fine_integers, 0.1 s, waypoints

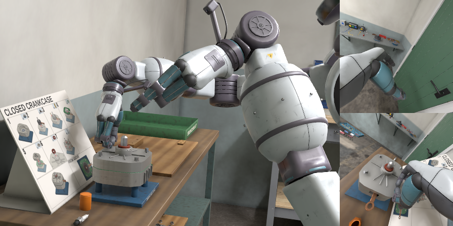R 791 30 983, 0 -1 -100, 2 100 -1, 0, tips 24 45 133, 27 72 136, 9 55 93. L 532 589 1231, 79 4 -61, 9 -100 4, 68, tips 21 2 153, 21 -118 155, 9 -54 93. Base. Camera 271 1553 1380, 21 -96 -17, -97 -23 7
79143,3009,98286,-320,-31413,107,0,2376,4461,13284,2691,7174,13551,888,5473,9269,53233,58909,123120,-28094,-1462,-13898,6810,2116,245,15338,2108,-11821,15451,883,-5390,9289,0,0,0

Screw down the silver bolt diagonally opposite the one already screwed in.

78995,3036,98325,-3994,-31185,-3,0,2544,5201,12923,2896,6142,13054,888,5423,8971,53233,58884,123089,-28104,-1472,-13921,6721,2117,153,15337,2130,-11726,15520,882,-5388,9297,-15,-33,-1
